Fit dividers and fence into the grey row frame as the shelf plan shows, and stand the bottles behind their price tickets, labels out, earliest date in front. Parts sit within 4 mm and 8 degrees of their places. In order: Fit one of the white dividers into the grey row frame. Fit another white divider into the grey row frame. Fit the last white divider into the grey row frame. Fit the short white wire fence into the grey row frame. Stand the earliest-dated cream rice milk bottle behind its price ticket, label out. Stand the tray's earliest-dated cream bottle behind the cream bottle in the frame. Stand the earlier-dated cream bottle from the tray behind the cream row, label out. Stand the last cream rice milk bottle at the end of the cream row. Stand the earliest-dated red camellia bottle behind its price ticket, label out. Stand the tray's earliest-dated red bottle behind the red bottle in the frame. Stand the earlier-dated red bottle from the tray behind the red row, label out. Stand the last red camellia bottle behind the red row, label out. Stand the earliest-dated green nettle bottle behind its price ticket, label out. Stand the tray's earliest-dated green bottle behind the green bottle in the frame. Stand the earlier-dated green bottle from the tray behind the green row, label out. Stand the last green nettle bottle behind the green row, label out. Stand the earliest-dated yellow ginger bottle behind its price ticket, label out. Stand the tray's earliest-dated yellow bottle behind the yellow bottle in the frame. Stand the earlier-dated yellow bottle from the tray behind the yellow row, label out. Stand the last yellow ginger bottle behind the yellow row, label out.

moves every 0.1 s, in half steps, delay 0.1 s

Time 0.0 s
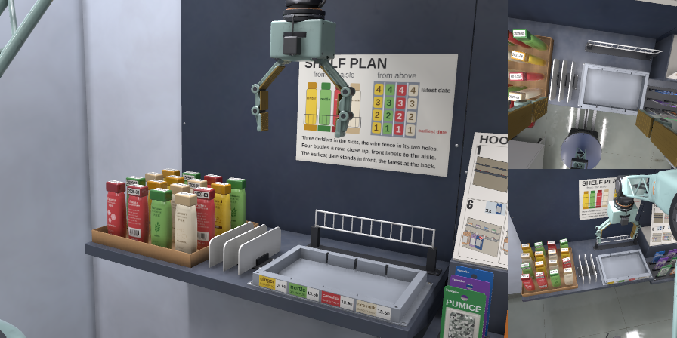C511 R527533528500600500586500449176e471395438

hold
B504500500
B515500500
B530500500
B543500500
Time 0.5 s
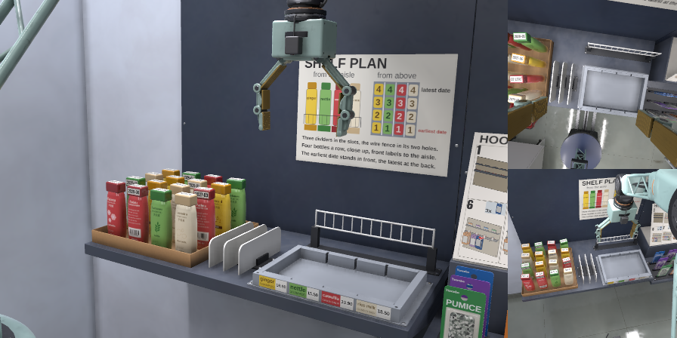C511 R531533535500600501586500449176e474395443

B551500500
B553500500
B550500500
B543500500
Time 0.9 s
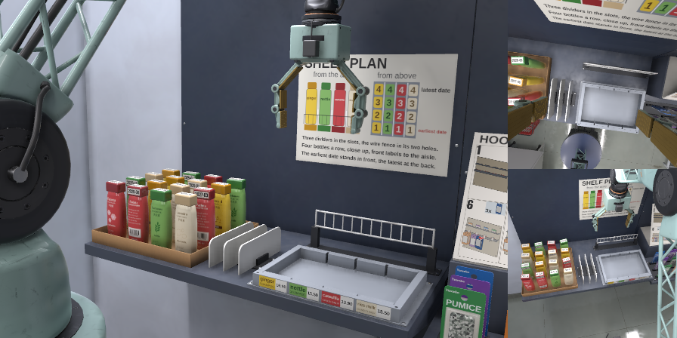C511 R542533552500600500586500449176e485395463

B531500500
B517500500
hold
hold
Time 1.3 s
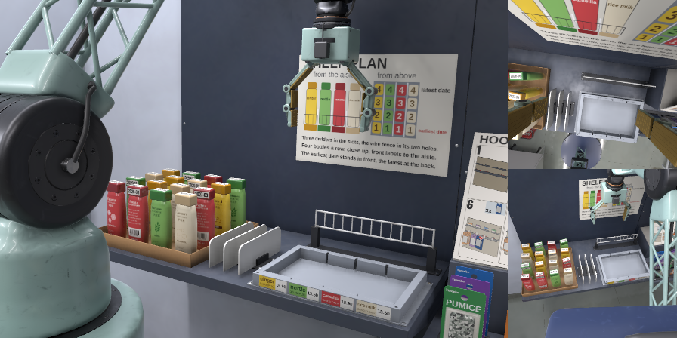C511 R546533560500600499586500449176e490395471

hold
hold
hold
hold
R493510498500500500460
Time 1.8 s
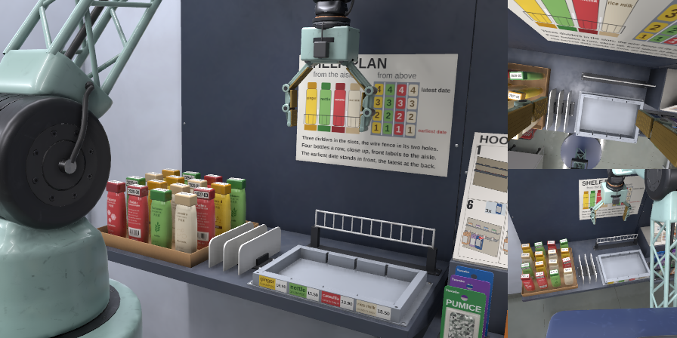C511 R546533559500600500586500449176e490395470

R483524496500500500460
R468546490500500500460
R456562484500500500460
R446574482500500500460
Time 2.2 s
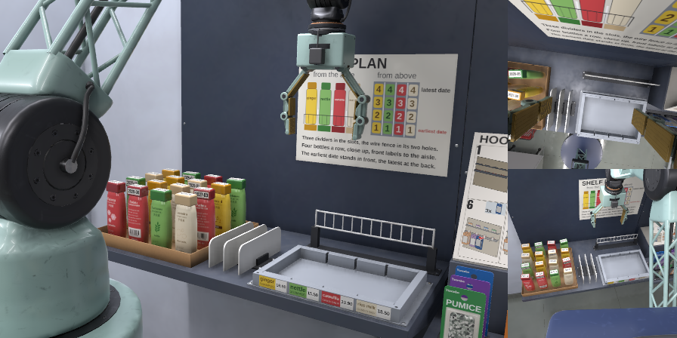C511 R541540558500600500586500449149e488395472

R442578483500500500460
R444580482500500500460
R444580482500500500460
R444578482501500502460
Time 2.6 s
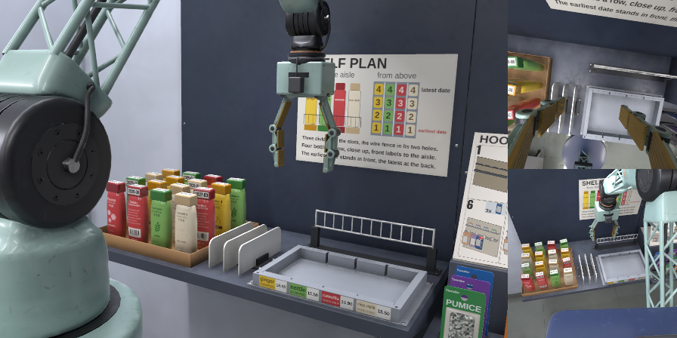C511 R527560554501600500586499449098e485397476

R444578482501500502460
R442578480501500502460
R442580483498500501460
R449572482498500501470
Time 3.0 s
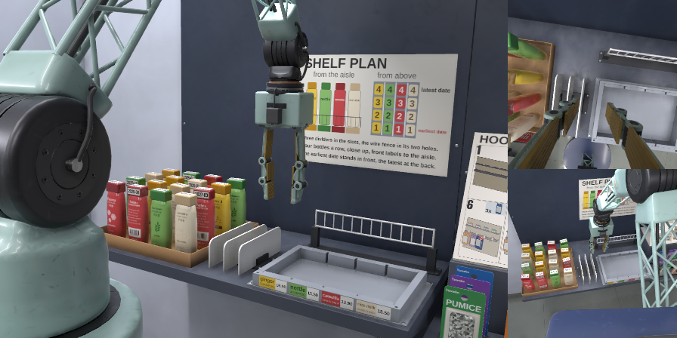C511 R516575550501600500586500448047e483401483

R457562486
R469542487
R479526494
R490510498
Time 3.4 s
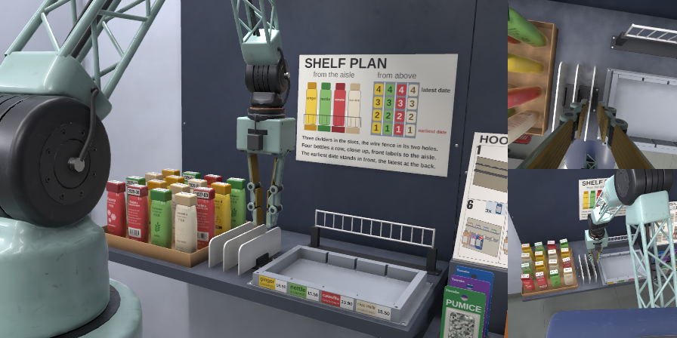C511 R507588547501600500586499448024e481404488

hold
hold
R502498499
hold
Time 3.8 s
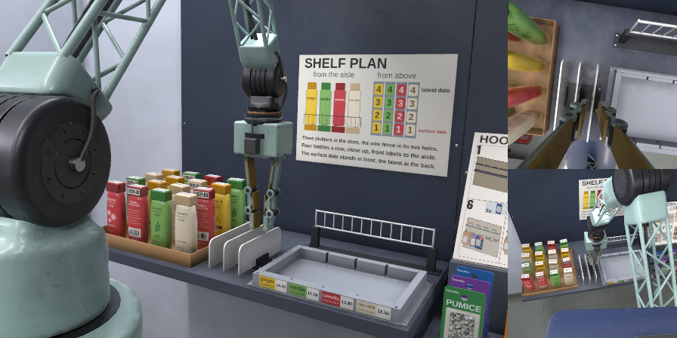C511 R507588547500600500586500448024e481405488

hold
R499520498
R499540498
R500556500
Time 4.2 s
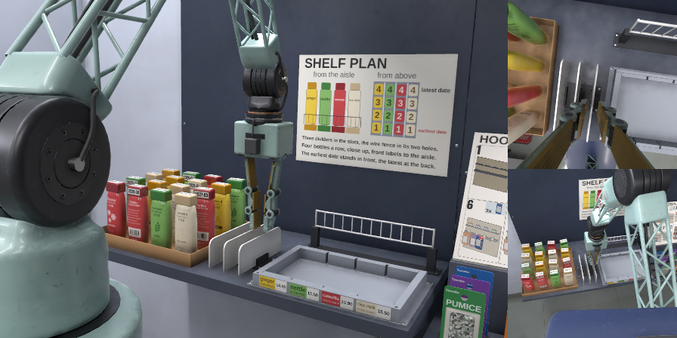C511 R507592547500600500586500448024e483407490

R499556498500500500496
R500542500
R500522500
R500506500
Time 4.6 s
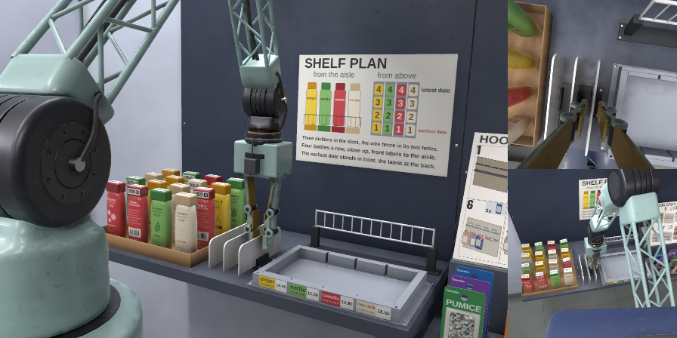C511 R507601547500600499586500448020e485413496

hold
hold
R500500500500500500480
R500500500
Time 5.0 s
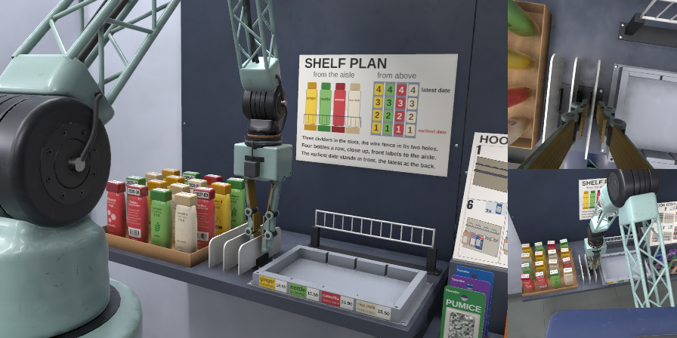C511 R507601547500600500586500448017e485413496

hold
hold
hold
hold
R500482500
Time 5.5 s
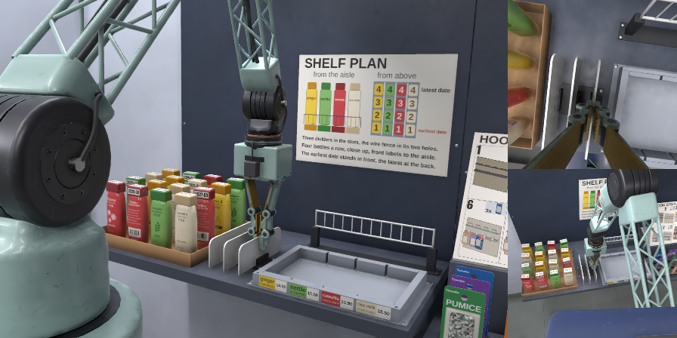C511 R507601547500600499586500448003e485413496

R502462499
R505446496
R512446493
R538460474
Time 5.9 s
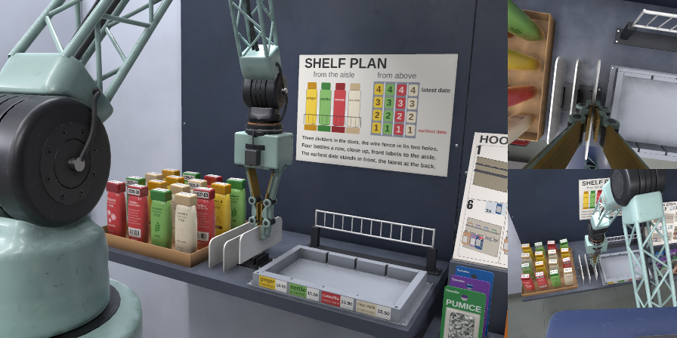C511 R508592546500600500586500448003e483406489

R567478455500500500500
R586494444503500500500
R591498441503500497500
R593500439503500495500
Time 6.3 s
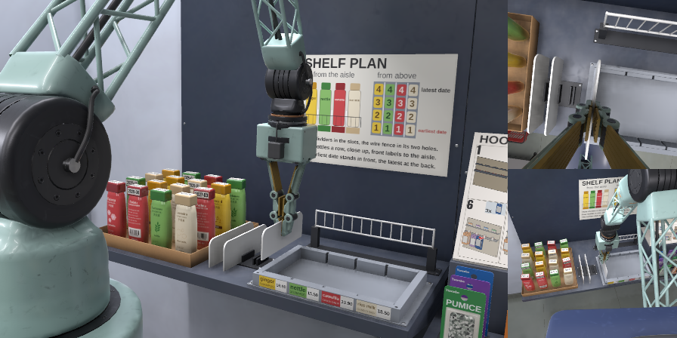C511 R525589535499600502586502449003e494403480

R591502441
R590502439501500494500
R590502439501500494500
R590502439
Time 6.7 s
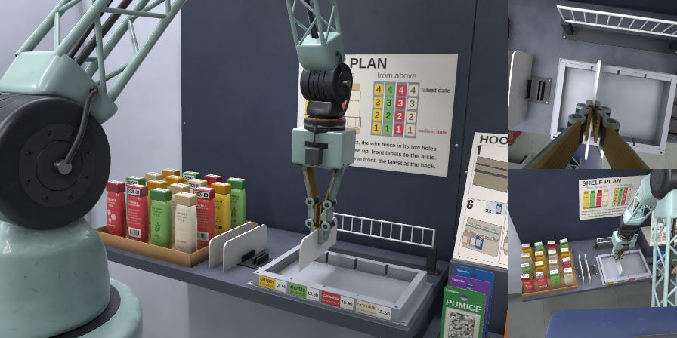C511 R547589520501600505586502449003e506403471

R591504441
R586506444
R575508449
R553508464
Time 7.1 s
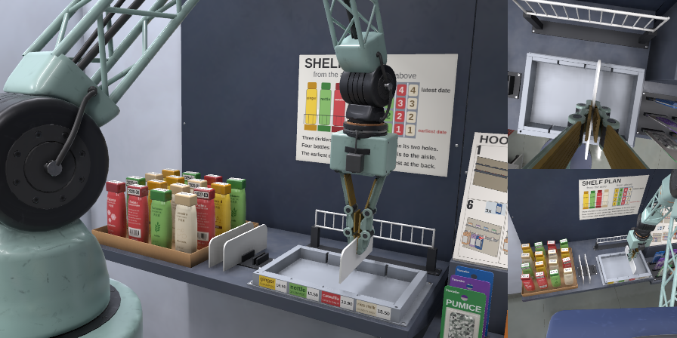C511 R563590510501600505586502449003e518405463

R533508480499500496500
R514504491
R503502497
hold
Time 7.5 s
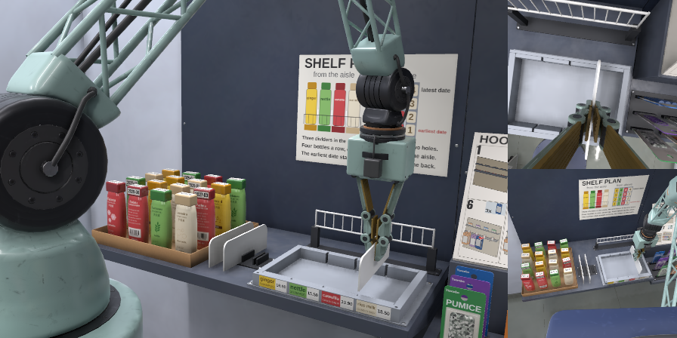C511 R568591507503600505586500449003e520406462

hold
hold
R500504500
R500510500
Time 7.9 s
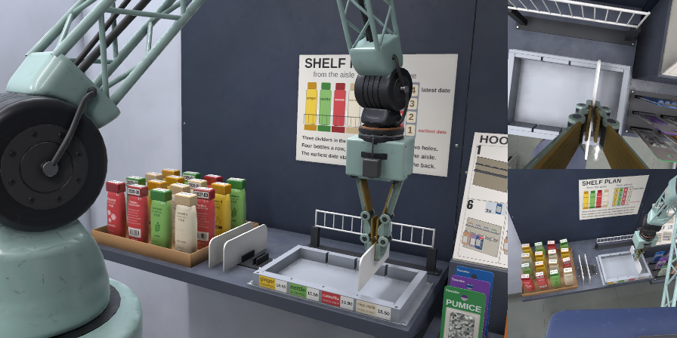C511 R568592507503600505586500449003e520406462

R501512502
R501510502
R499510498
R497510497
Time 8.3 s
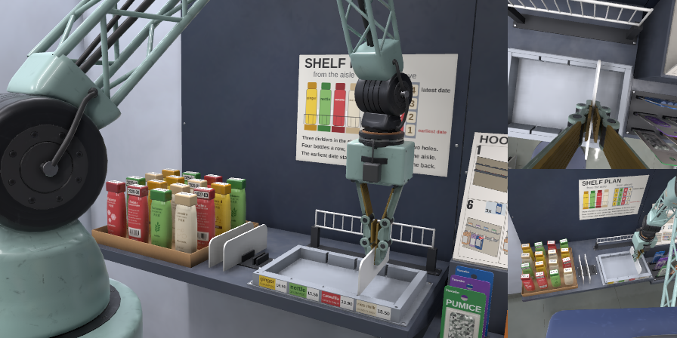C511 R567594507503600504586500449003e521407463

R497510497
R499510498
R500510500
R501510502498500501500
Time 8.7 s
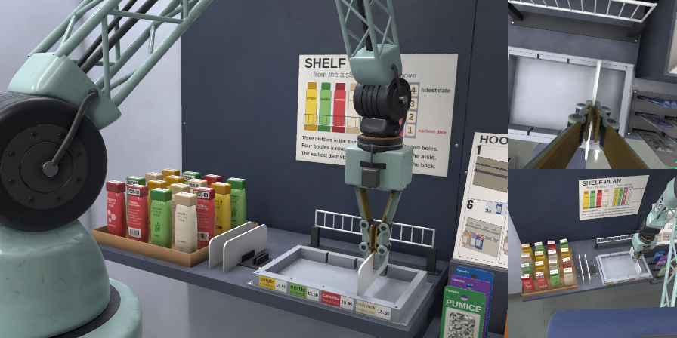C511 R567596506503600505586500449003e522409464

R503510503495500504500
R503512503495500504500
R500510503494500502500
R500510503
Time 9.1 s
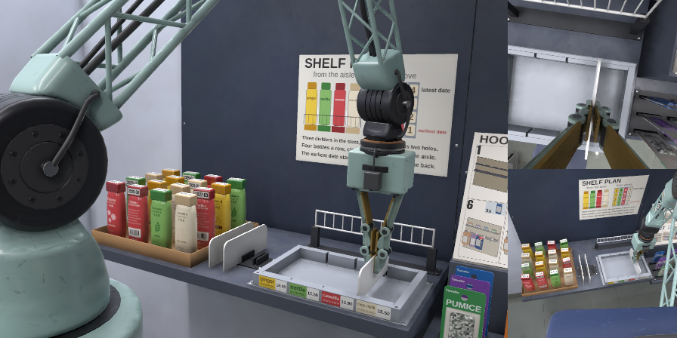C511 R568599507500600501586500449003e524412466

R501510502
R501512502500500500500
R500510500
R500510500
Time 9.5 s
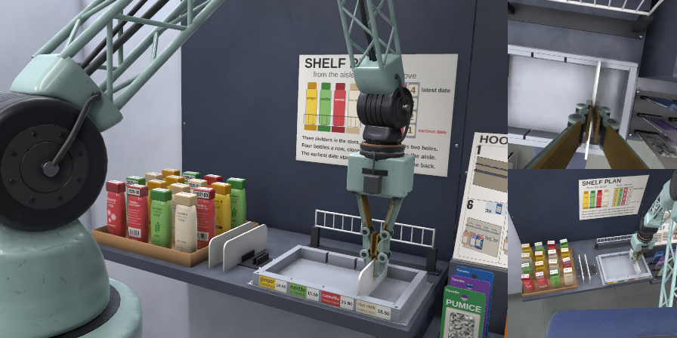C511 R568601507500600500586500449003e525413468

R500506500500500500500
hold
hold
R500502500500500500518
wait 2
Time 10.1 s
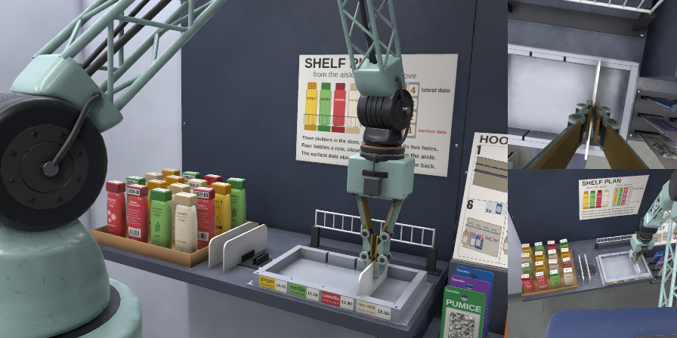C511 R568601507500600500586500449006e525414468

hold
hold
hold
hold
hold
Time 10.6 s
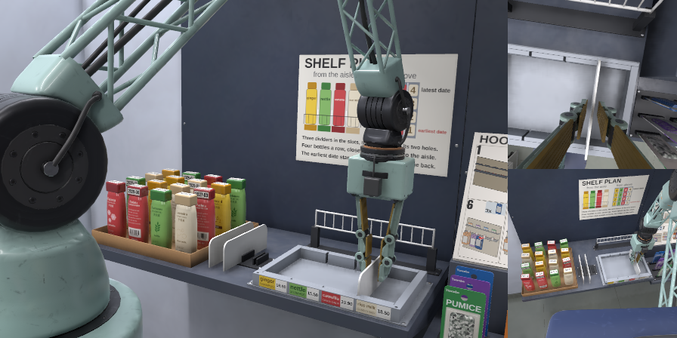C511 R568602507500600500586500449024e526414468

R500482500
R498464501
R494446502
R485440510
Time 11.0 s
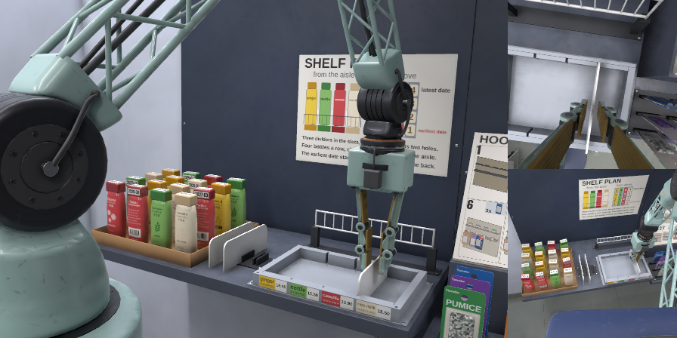C511 R567595508500600500586500449024e522409466

R459450526
R432470543
R416490556
R412498560
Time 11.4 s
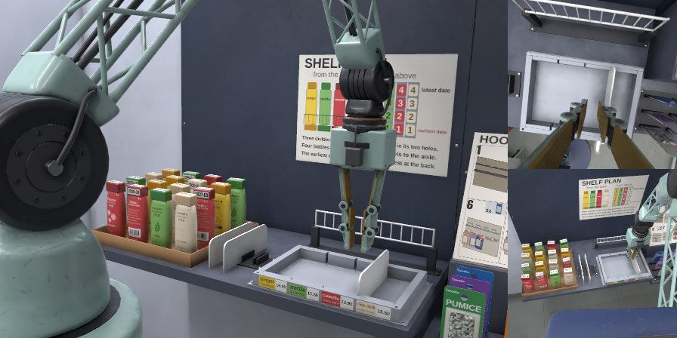C511 R552587517501600500586499449024e511404468

R411502558
R411502558
R408502558
R408502558
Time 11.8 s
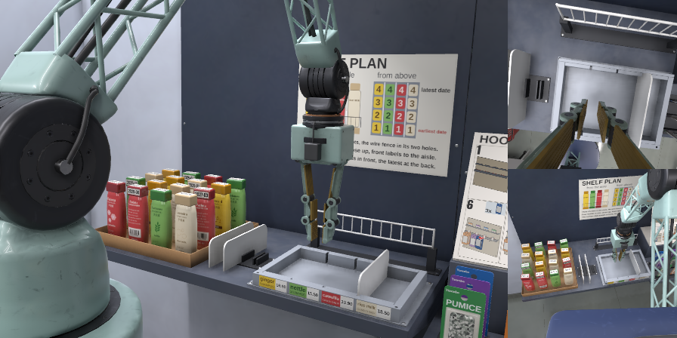C511 R532588530501600499586498449024e498403477

R411502558
R411502558
R411502558
R411502558
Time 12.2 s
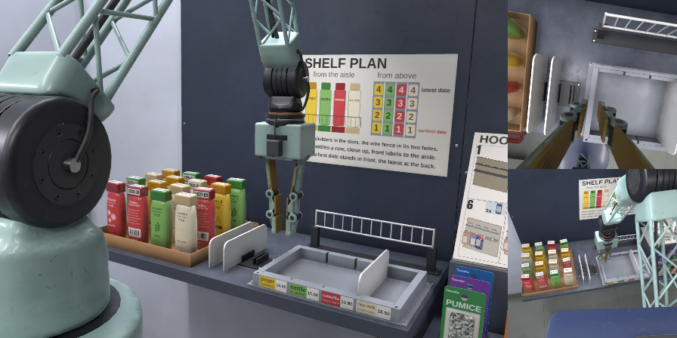C511 R513588543501600499586498449024e486404485

R417502553
R427502547
R450500534
R468500521
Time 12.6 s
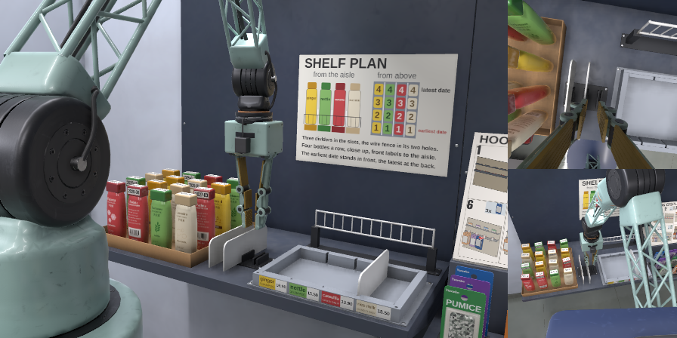C511 R500588551502600499586498449024e476405491

R486502509
hold
hold
hold
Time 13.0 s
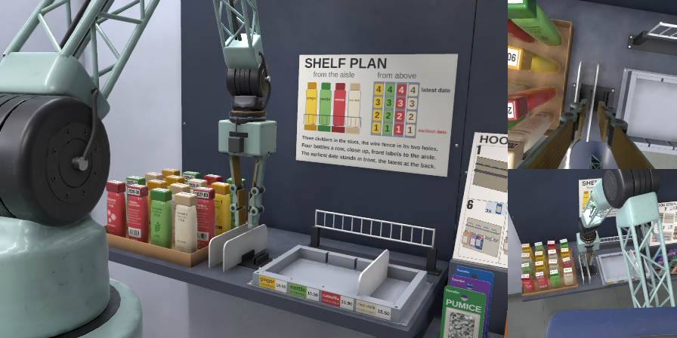C511 R498588553500600500586499449024e476405491

R500518500
R502538499
R501556502
R500556500500500500496
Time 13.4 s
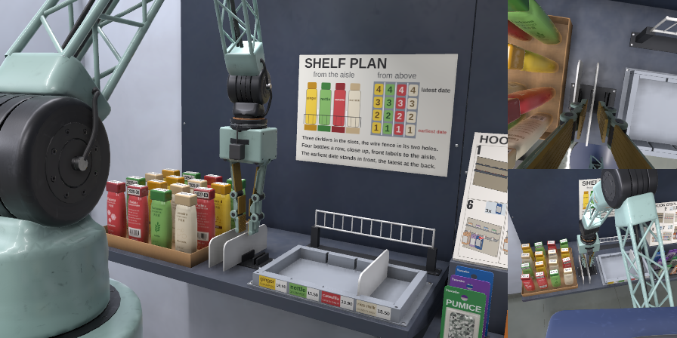C511 R498597552500600499586500449024e477410496

R500542500
R500522500
hold
R500502500
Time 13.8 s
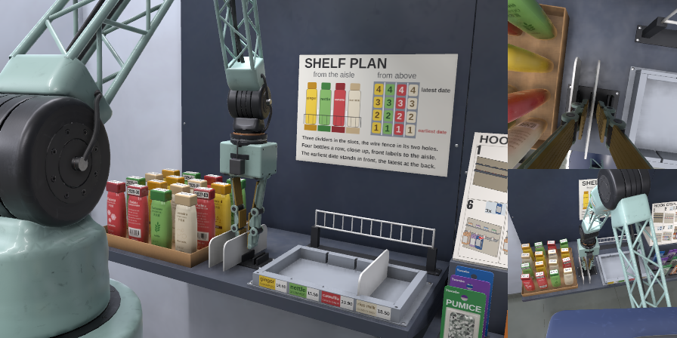C511 R498601552500600499586500449020e479414499

R500500500
R500500500500500500480
hold
hold
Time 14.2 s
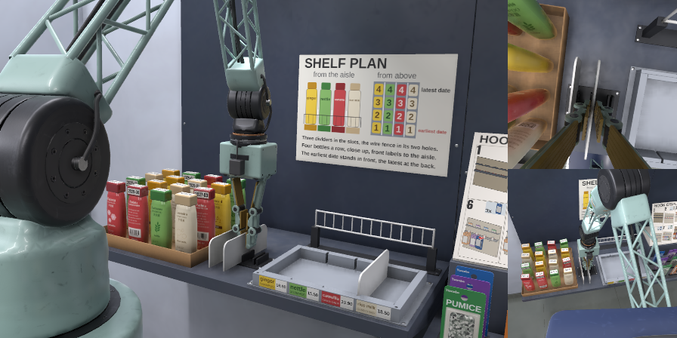C511 R498601552500600499586500449003e479414499

hold
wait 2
R500484500
R500468500
R502450499
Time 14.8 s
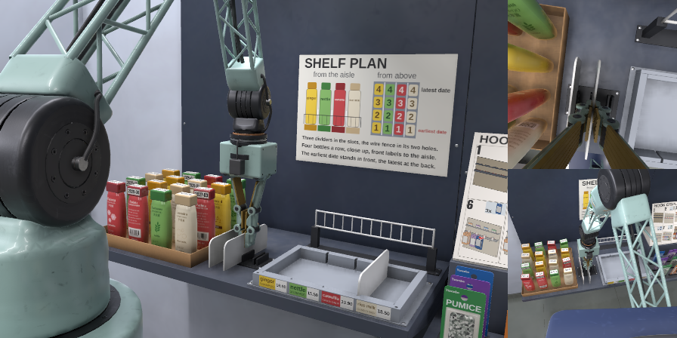C511 R498598552500600500586500449003e478411497

R506446495500500500500
R529456479
R553474464
R573490453501500502500
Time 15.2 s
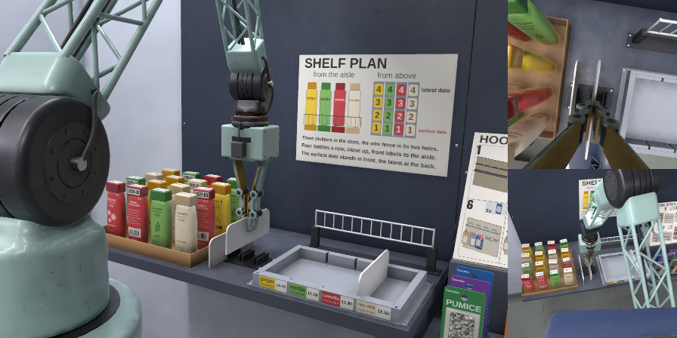C511 R504589548500600500586500449003e480405489

R580498447503500497500
R585500443503500495500
R584500444503500495500
R584500444502500496500
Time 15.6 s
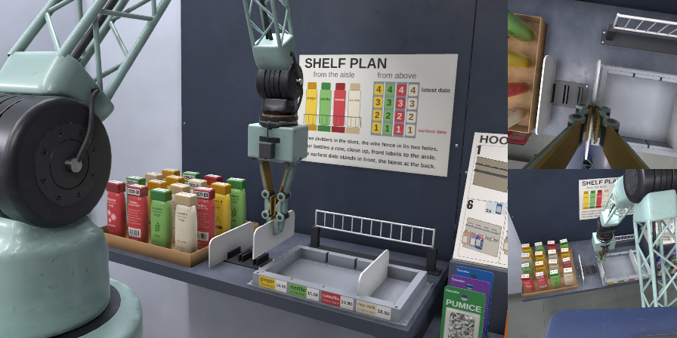C511 R520589538500600504586501449003e492403481

R585502443502500496500
R585502443
R584504444
R575508449
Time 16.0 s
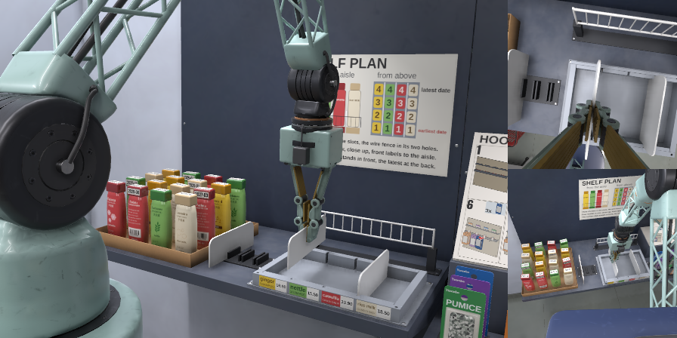C511 R541589524501600506586502449003e503402472

R564510455
R545508470
R527506483
R512502493
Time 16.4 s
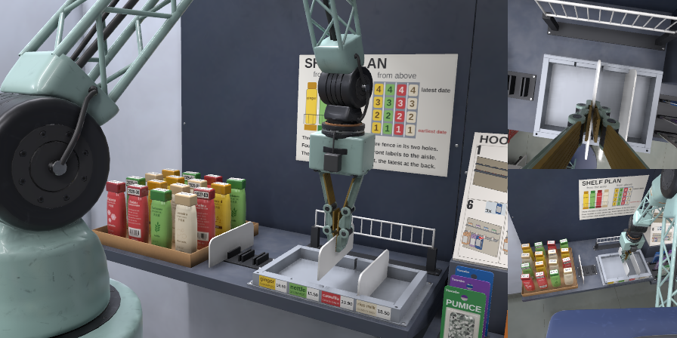C511 R551591517501600506586502449003e511404468

hold
hold
hold
R500500500
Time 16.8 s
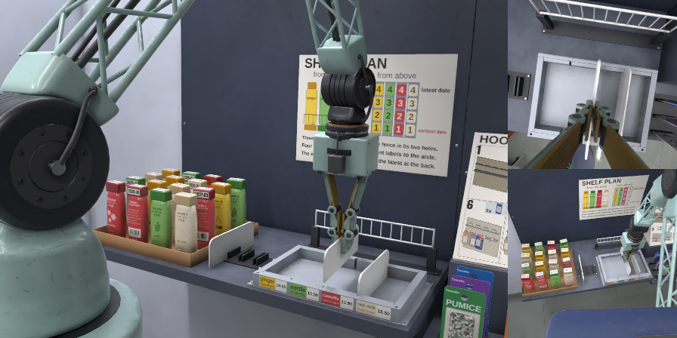C511 R552591516503600505586500449003e510404469

R502504499
R502508499
R501512502
R500510500
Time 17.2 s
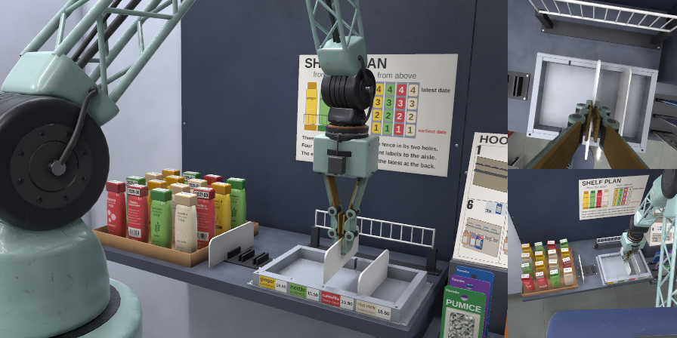C511 R552592516502600505586500449003e511405469

R499510498
R497510497
R497512497
R500512497
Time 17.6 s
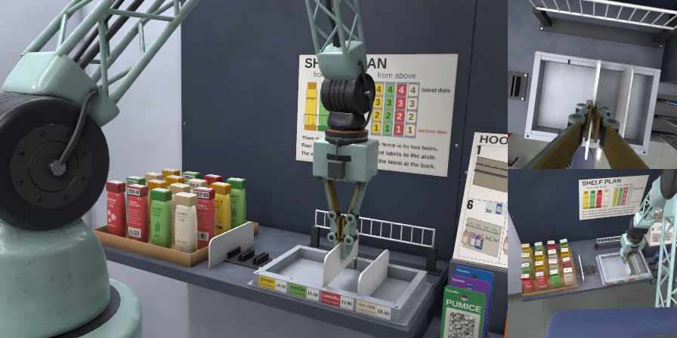C511 R551595516503600505586500449003e512406470

R500510500
R501510502498500501500
R503510503494500502500
R503510503494500502500
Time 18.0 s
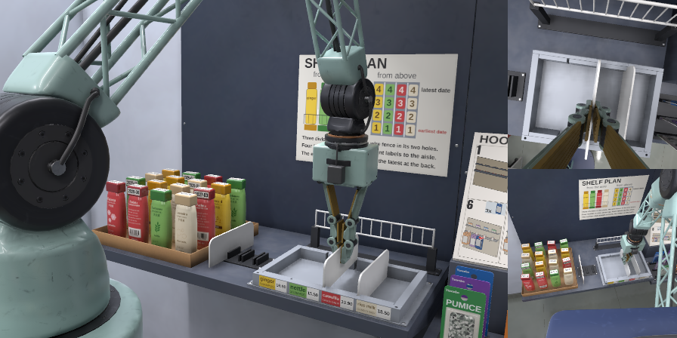C511 R552597516502600504586500449003e514409472

R500512503497500500500
R501510502500500500500
R501512502498500501500
R500510500
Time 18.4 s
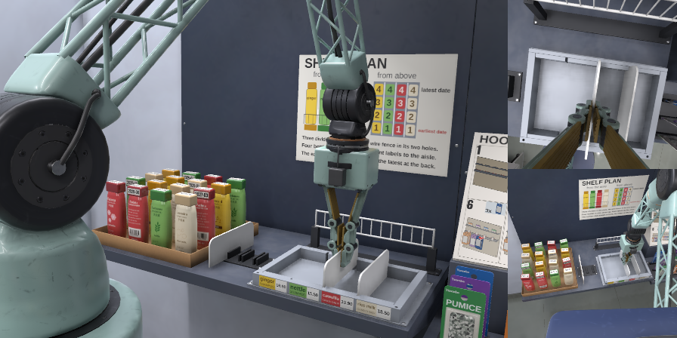C511 R552600517500600501586500449003e515411475

R501510502
R501508502
hold
hold
